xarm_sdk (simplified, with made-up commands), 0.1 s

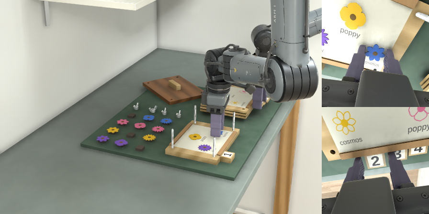R 167 -181 54, -1 0 -100, 1 -100 0, 46. L 234 29 40, 0 0 -100, 16 -99 0, 36. Base. Camera -207 1351 737, 39 -83 -41, -91 -42 -1
right.set_servo_cartesian([166.8, -181.2, 54.3, -179.9, 0.3, 0.5])
right.set_gripper_position(419)
left.set_servo_cartesian([233.6, 28.8, 40.1, 179.9, -0.1, 9.0])
left.set_gripper_position(324)
base.move(0.0, 0.0, 0.0)

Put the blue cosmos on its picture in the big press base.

right.set_servo_cartesian([167.0, -181.3, 54.5, -179.9, 0.3, 0.5])
right.set_gripper_position(221)
left.set_servo_cartesian([233.4, 28.5, 40.4, 179.9, -0.1, 9.0])
left.set_gripper_position(454)
base.move(-0.1, -0.1, 0.0)
